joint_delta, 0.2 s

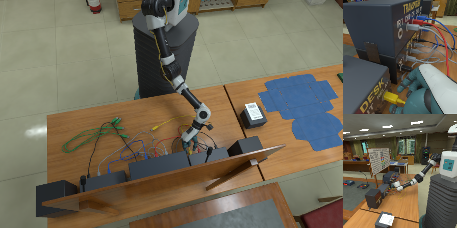R joints 28 14 47 -42 -72 144, 522 -523 63, 49 -38 -79, -58 -82 3, 14, tips 15 26 124, 15 68 125, 6 43 73, -10 40 65, -22 39 59. Torso joints 433. Base. Camera 557 -939 1231, -19 41 -89, 82 56 8

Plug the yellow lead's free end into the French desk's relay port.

R441496642517427453501t500500500i500500500m500500501r500500500l501500500 B500500500
